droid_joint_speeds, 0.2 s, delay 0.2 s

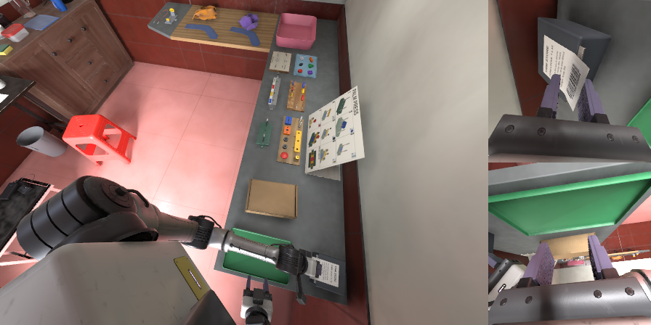R joints -36 35 -46 134 -18 -50 21, 135 -95 896, 48 39 -79, -63 77 0, 50. L joints 6 -5 -58 88 3 -46 89, 334 -213 877, 39 -65 -65, -34 56 -76, 27. Torso joints 502. Base. Camera 201 46 1629, 29 32 -90, 74 -67 0

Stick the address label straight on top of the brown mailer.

[0.00, 0.01, 0.01, 0.00, 0.01, 0.00, 0.00, 0.47, 0.01, -0.01, 0.00, -0.01, 0.00, 0.00, 0.00, 1.00, 0.000, 0.000, 0.000, 0.00]
